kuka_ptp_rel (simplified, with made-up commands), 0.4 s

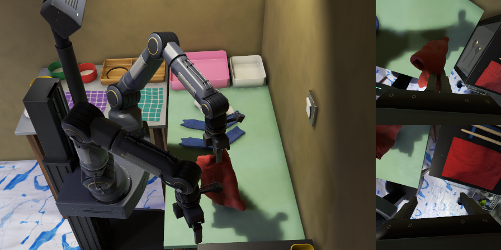R joints -12 10 -34 95 -14 70 -45, 398 -391 292, 0 0 -100, 47 -88 0, 99. L joints -35 46 9 73 -20 71 75, 464 -105 280, 4 -10 -99, 43 -90 10, 7. Torso joints 536. Base. Camera 527 -1093 1368, -12 72 -68, 99 11 -6

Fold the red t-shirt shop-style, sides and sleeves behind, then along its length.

R: PTP_REL {A1 2.85, A2 -0.98, A3 -1.83, A4 -0.65, A5 0.21, A6 -0.06, A7 -1.21}
R: GRIP(60.9)
L: PTP_REL {A1 -2.97, A2 3.28, A3 3.47, A4 1.81, A5 -0.97, A6 -3.76, A7 -6.17}
L: GRIP(6.0)
